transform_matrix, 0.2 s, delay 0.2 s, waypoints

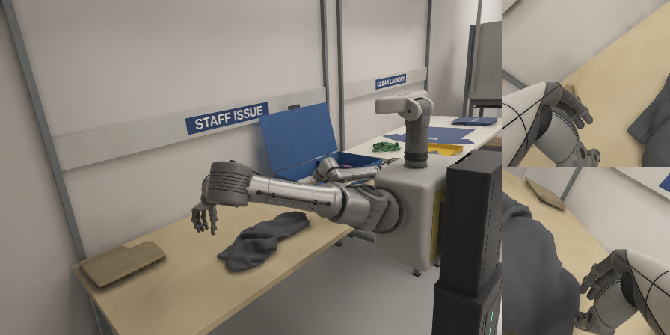R 655 -132 892, 17 12 -98, 80 56 21, 28, tips 15 29 134, 25 73 135, 6 73 135, -12 73 131. L 652 400 976, -1 0 -100, -100 -4 1, 40, tips 14 -23 134, 25 -78 136, 6 -80 135, -11 -79 132. Base. Camera -348 971 1549, 74 -60 -29, -65 -75 -11
right matrix: -0.577 0.799 0.170 0.655 0.817 0.564 0.124 -0.132 0.003 0.210 -0.978 0.892; gripper: 0.028; thumb: 0.015 0.029 0.134; index: 0.025 0.073 0.135; middle: 0.006 0.073 0.135; ring: -0.012 0.073 0.131
left matrix: 0.044 -0.999 -0.006 0.652 -0.999 -0.044 0.000 0.400 0.000 0.006 -1.000 0.976; gripper: 0.040; thumb: 0.014 -0.023 0.134; index: 0.025 -0.078 0.136; middle: 0.006 -0.080 0.135; ring: -0.011 -0.079 0.132
base: 0.000 0.000 0.000

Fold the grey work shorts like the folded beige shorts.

right matrix: -0.575 0.800 0.170 0.629 0.818 0.562 0.122 -0.162 0.002 0.209 -0.978 0.952; gripper: 0.039; thumb: 0.015 0.024 0.134; index: 0.025 0.078 0.135; middle: 0.006 0.078 0.135; ring: -0.012 0.078 0.131
left matrix: 0.205 -0.979 -0.002 0.669 -0.979 -0.205 -0.001 0.359 0.001 0.002 -1.000 0.936; gripper: 0.034; thumb: 0.014 -0.029 0.133; index: 0.025 -0.074 0.135; middle: 0.006 -0.079 0.135; ring: -0.011 -0.078 0.132
